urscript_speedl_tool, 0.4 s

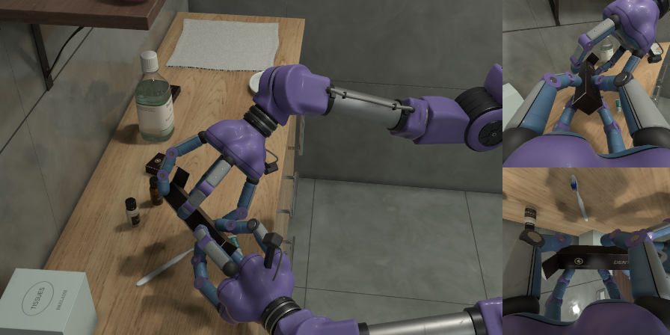R -115 735 802, -66 61 -45, 5 -56 -83, 81, tips 0 -50 179, 49 0 179, 0 50 179, -49 0 179. L -68 738 721, -56 1 83, 68 -57 47, 28, tips 0 26 179, 25 0 179, 0 -21 179, -26 0 180. Camera 873, 0 63 78, 100 0 0

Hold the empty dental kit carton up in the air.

speedl(in_tool([-0.002, 0.010, -0.094, -0.01, 0.01, -0.01]), a=5) # right
rq_move(150) # right
set_thumb([0.000, 0.000, 0.000]) # right
set_index([0.000, 0.000, 0.000]) # right
set_middle([0.000, 0.000, 0.000]) # right
set_ring([0.000, 0.000, 0.000]) # right
speedl(in_tool([0.000, 0.000, 0.000, 0.00, 0.00, 0.00]), a=5) # left
rq_move(239) # left
set_thumb([0.000, 0.000, 0.000]) # left
set_index([0.000, 0.000, 0.000]) # left
set_middle([0.000, 0.000, 0.000]) # left
set_ring([0.000, 0.000, 0.000]) # left
